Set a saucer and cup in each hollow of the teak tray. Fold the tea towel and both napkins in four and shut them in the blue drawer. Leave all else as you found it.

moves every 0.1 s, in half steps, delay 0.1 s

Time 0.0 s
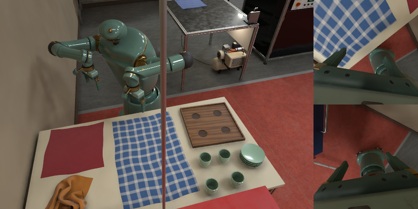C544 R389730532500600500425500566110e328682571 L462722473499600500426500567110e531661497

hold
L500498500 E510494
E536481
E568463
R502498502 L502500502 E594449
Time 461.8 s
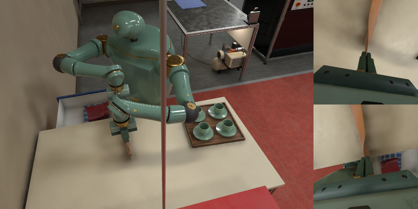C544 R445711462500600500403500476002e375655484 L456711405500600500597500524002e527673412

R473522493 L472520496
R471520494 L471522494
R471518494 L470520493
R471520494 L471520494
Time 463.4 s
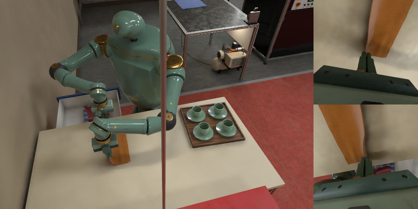C544 R422733456501600500403500476002e360676495 L433732400500600501597500524002e503689416

R474524495 L475522497
R478522495 L476520496
R479520496 L479520496
R485516498 L485516498
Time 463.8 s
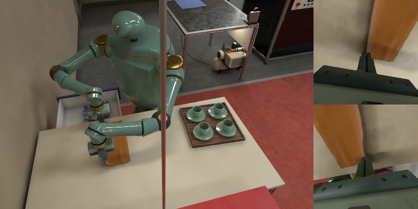C544 R416738455501600500403501476002e358680498 L427738398500600500597500524002e497691418

R490510499 L489510497
R495504499 L495504499
hold
hold
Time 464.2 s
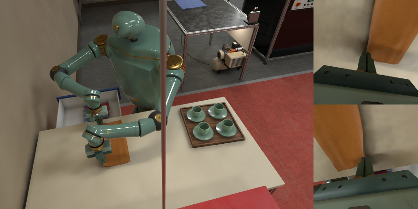C544 R414741454501600499403500476002e357682500 L425740398499600500597500524002e494692419

hold
R498502501 L500502500
R494504501501500502510 L497504499499500498507
R488506500501502502507 L492506498
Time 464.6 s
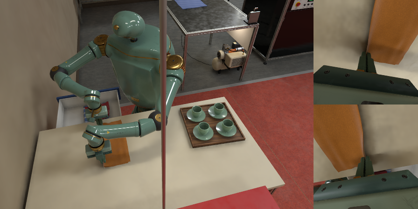C544 R413741454500600500403500476002e357682500 L425741398499600500597501524002e494693420

R486506499500502500515 L487506498500500500516
R485504498500500500500 L485504498500500500500
R484500496500500500511 L485500498500500500511
R482498497 L482498497
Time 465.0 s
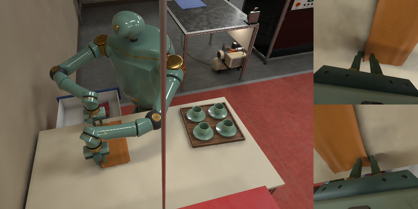C544 R410742453500600500403500476024e356683501 L422742397500600500597500524025e491693421

R482500497 L482498497
R480500498 L481498495
R479496496 L481498495
R479490496500498500500 L480492498
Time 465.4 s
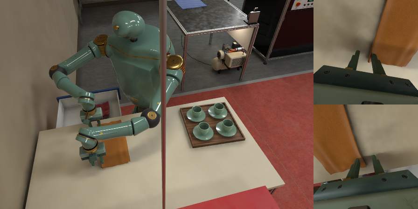C544 R406742452500600500403500477035e354683503 L417742396500600500597500524036e486691422

R481482495500496500503 L484482500500498500503
R487466494500492500500 L497466502500492500500
R496452493500490500503 L511452507498490501503
R501450490500486500500 L522448513498486501500
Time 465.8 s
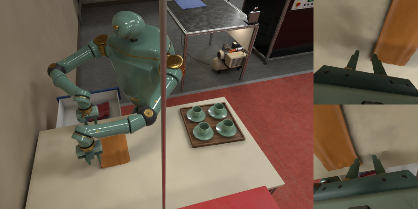C544 R402737451500600500404500472041e353680504 L415737396500600500596500528042e482688423

R502460487500484500500 L525458515500484500500
R499476491500490500500 L516476511502490499500
hold
hold
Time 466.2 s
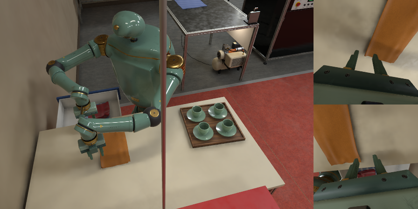C544 R402730449500600500407500464041e353675503 L419730398500600500593500536042e488686420

R501500502
R503498501500498500504 L504498502500498500504
R504494495497486499500 L516492511501486502500
R503490489495474499505 L530488522504474502505
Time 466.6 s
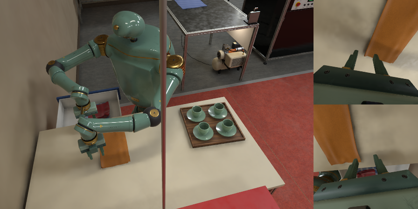C544 R402730449501600500407500463045e353675503 L420730399500600500593500537046e489685420

R505490485495470499500e505514497 L538488528504468502500
R504490484497468499504e508514493 L539490530504468502505
R506490482497468499500 L538490531504468502500
R507492481496468498505 L538492531505468501505
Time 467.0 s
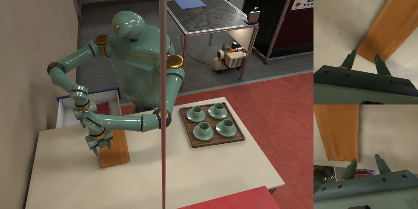C544 R403728446502600497416500445054e354677502 L426728404497600502584501555055e499685416

R507492481496470498500 L537492534505468501500
R509494480496468498504 L535494535505468501503
R512496481496468498500 L530496533504468502500
R512496481496470498503 L524496528504468502503
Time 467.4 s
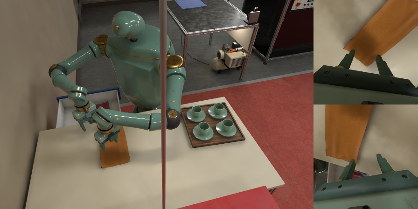C544 R405727441505600496432500427063e356679500 L434726411495600504568501573063e509684414

R515498482498470497500 L519498528504468502500
R516498481498468497504 L518498529504468502504e523502500
R518500480498468497500 L518498529502468503500
R519500481497470495503 L517500527502468503503
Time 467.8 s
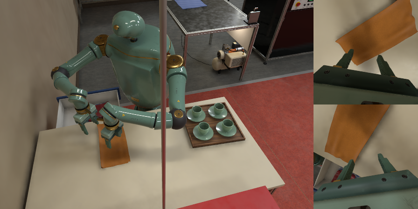C544 R408726437508600496451500413070e360682497 L438726417491599505549501587070e516683413

R519500481497468495500 L513502529502468503500
R517502482498468497503 L510502529501468502503
R518502484498470497500 L508502525502470503500
R517504485498470497503 L507504524502470503503
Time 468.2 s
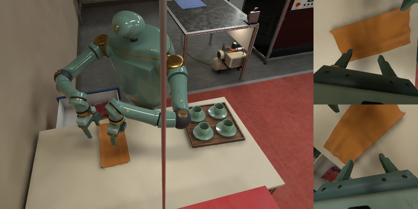C544 R412727433513599497476501403076e364684494 L441726423487599502524501597076e520683413

R517504485499470498500 L504504521502470503500
R517504485499468498500e527516483 L501506521500468504500
R517506485499468498500 L500506519499468505500
R517508485499470498505 L499506517499470505505
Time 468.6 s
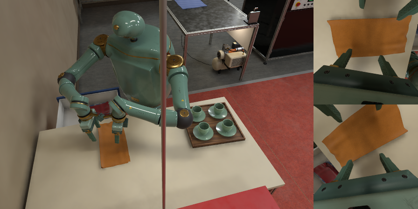C544 R415728430515599500496500400079e369687490 L442727427484599500503500600079e522682413

R514506489499472498500 L498506515500472504500
R513506490499474498500 L498506515500474504500
R511504491499480498500 L498504513499480503500
R509502495499488498500 L498502508499486503500
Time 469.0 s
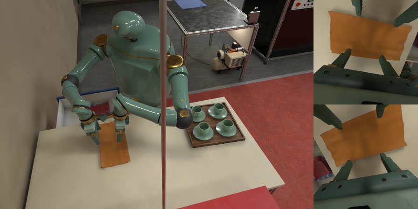C544 R419730426516599503520500402084e374688487 L441729431480598496480500598084e522683413

R503500498500494500500
R500500500500498500500
L501500502
hold
hold
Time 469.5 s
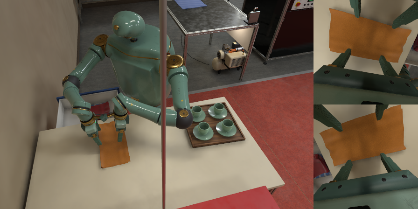C544 R419730426517599504524500403084e376689486 L441729432479598495476500597084e522683413

hold
hold
L500500500
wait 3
R504508502500498500500 L499508503500498500500
R507518503499496503500 L500518504499496503500
R509530504499494503500 L501530506497494507500e511534510
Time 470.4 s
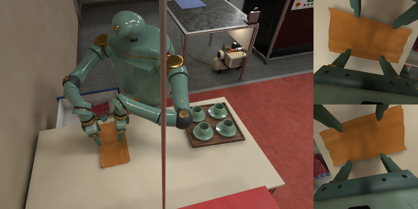C544 R420731426516599504525500403084e376689486 L441731432479598495475500597084e522683413

R510536505499494505500 L501536506496494509500
R510534505 L500534507497494507500
R509528504499496503500 L499528505
R505524501 L498524501499498503500
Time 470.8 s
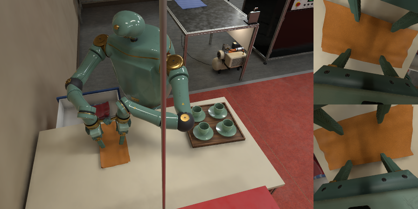C544 R422738427513599504528500404084e378693487 L441738433475596492471500596084e524690415

R503520501 L500522500
R501516502 L500516500
R501514502 L498514501
R501510502 L498512501
